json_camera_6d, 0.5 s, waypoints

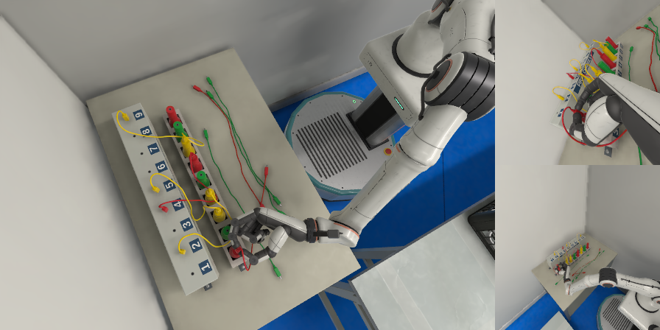R -31 224 722, -77 62 -15, -63 -72 29, 0, tips 24 53 154, 27 79 157, 9 64 89, -15 61 79, -31 59 72. Base. Camera 891, 7 -31 -95
{"arm": {"position": [-0.031, 0.224, 0.722], "rotation": [-0.070, -0.322, -0.944, -0.630, -0.720, 0.292], "gripper": 0.000, "thumb": [0.024, 0.053, 0.154], "index": [0.027, 0.079, 0.157], "middle": [0.009, 0.064, 0.089], "ring": [-0.015, 0.061, 0.079], "little": [-0.031, 0.059, 0.072]}, "base": [0.000, 0.000, 0.000]}

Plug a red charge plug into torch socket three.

{"arm": {"position": [-0.031, 0.228, 0.732], "rotation": [-0.050, -0.287, -0.957, -0.629, -0.735, 0.253], "gripper": 0.000, "thumb": [0.027, 0.076, 0.142], "index": [0.030, 0.057, 0.143], "middle": [0.009, 0.064, 0.089], "ring": [-0.015, 0.061, 0.079], "little": [-0.030, 0.059, 0.072]}, "base": [0.000, 0.000, 0.000]}
